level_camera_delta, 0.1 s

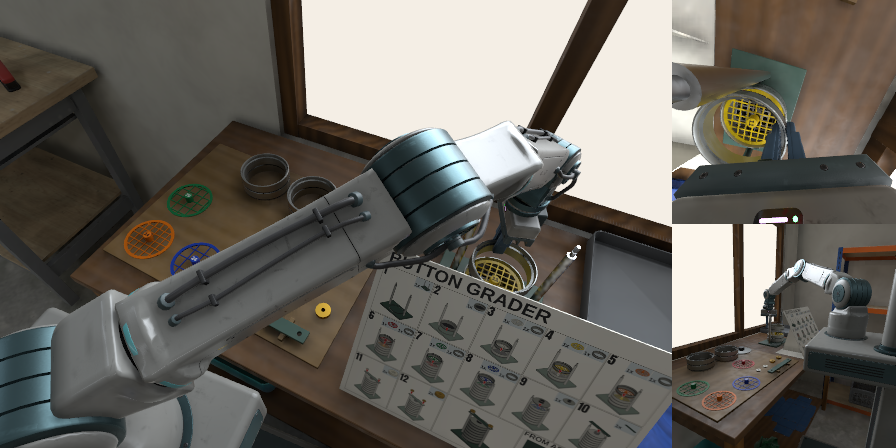R 332 632 459, 0 100 0, 14 0 99, 8. Base. Camera 753, 1 78 63, 100 -2 0

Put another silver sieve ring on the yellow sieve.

R500509500500500500492 B500500500
